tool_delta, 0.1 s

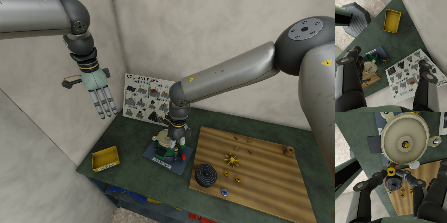R 38 588 373, -1 100 0, 47 0 88, 17, tips 0 -18 145, 23 102 129, 0 17 146, -23 99 132. L -255 394 444, 0 100 -1, -51 1 86, 126, tips 0 76 145, 23 -74 147, 0 -74 147, -23 -74 147. Base. Head -1 45. Camera 1619, 0 71 70, 100 0 0

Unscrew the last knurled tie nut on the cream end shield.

R500500494500500489494t500501500i500500500m500496499r500503497 L501500500 B500500500
